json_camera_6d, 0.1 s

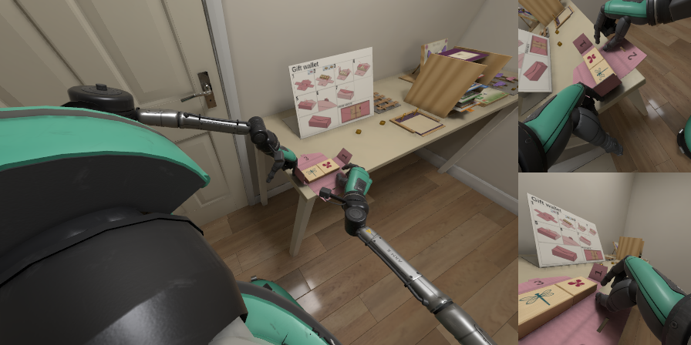R 300 -2 625, 2 -19 98, 54 -82 -18, 6, tips 15 31 124, 16 62 125, 6 44 75, -9 40 66, -22 39 60. L 88 13 635, -5 75 66, -92 23 -32, 66, tips 15 12 123, 15 -95 127, 7 -43 74, -10 -41 66, -22 -39 59. Base. Head 45 45. Camera 515, -7 -65 -75
{"right": {"position": [0.300, -0.002, 0.625], "rotation": [-0.840, -0.535, -0.085, 0.542, -0.822, -0.176], "gripper": 0.006, "thumb": [0.015, 0.031, 0.124], "index": [0.016, 0.062, 0.125], "middle": [0.006, 0.044, 0.075], "ring": [-0.009, 0.040, 0.066], "little": [-0.022, 0.039, 0.060]}, "left": {"position": [0.088, 0.013, 0.635], "rotation": [0.392, 0.625, -0.675, -0.919, 0.230, -0.320], "gripper": 0.066, "thumb": [0.015, 0.012, 0.123], "index": [0.015, -0.095, 0.127], "middle": [0.007, -0.043, 0.074], "ring": [-0.010, -0.041, 0.066], "little": [-0.022, -0.039, 0.059]}, "base": [0.000, 0.000, 0.000], "head": [0.780, 0.782]}

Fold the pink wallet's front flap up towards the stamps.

{"right": {"position": [0.300, -0.001, 0.628], "rotation": [-0.841, -0.535, -0.084, 0.541, -0.823, -0.174], "gripper": 0.013, "thumb": [0.013, 0.025, 0.125], "index": [0.015, 0.062, 0.126], "middle": [0.006, 0.044, 0.075], "ring": [-0.009, 0.040, 0.067], "little": [-0.021, 0.039, 0.060]}, "left": {"position": [0.089, 0.012, 0.636], "rotation": [0.390, 0.626, -0.675, -0.920, 0.229, -0.320], "gripper": 0.068, "thumb": [0.016, 0.012, 0.123], "index": [0.015, -0.097, 0.126], "middle": [0.007, -0.043, 0.074], "ring": [-0.010, -0.040, 0.066], "little": [-0.022, -0.039, 0.059]}, "base": [0.000, 0.000, 0.000], "head": [0.778, 0.781]}
